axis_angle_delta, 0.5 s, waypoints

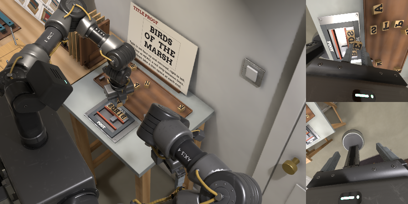R 343 -178 1259, 0 0 -100, 0 -100 0, 110. L 448 334 929, 1 10 -99, 99 -11 0, 25. Camera -18 -676 2347, 32 52 -79, 86 -51 1

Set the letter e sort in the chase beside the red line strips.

right rotation: -0.04 -0.03 -1.00 1.0
left position: -6.4 2.4 -0.9; rotation: 0.06 0.01 1.00 19.6; gripper: 0.0
